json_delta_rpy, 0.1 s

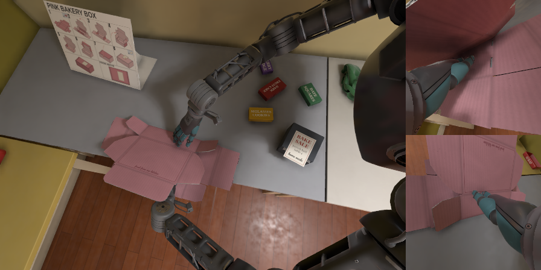R 496 95 836, -21 -20 -96, 69 66 -29, 31, tips 55 104 74, 29 145 93, 2 155 100, -18 145 98. L 551 299 756, 7 -12 -99, -45 88 -14, 30, tips 55 -104 74, 26 -143 96, 6 -154 102, -18 -145 97. Base. Camera 349 318 1545, 17 -28 -95, -95 -29 -9

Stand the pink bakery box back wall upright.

{"right": {"position": {"x": 2.4, "y": 2.3, "z": 6.4}, "rotation": {"roll": 0.5, "pitch": -0.7, "yaw": 0.0}, "grip": 0.29, "index": {"index_x": -1.5, "index_y": -1.3, "index_z": 2.4}, "middle": {"middle_x": 1.2, "middle_y": -1.3, "middle_z": 1.6}}, "left": {"grip": 0.15}}
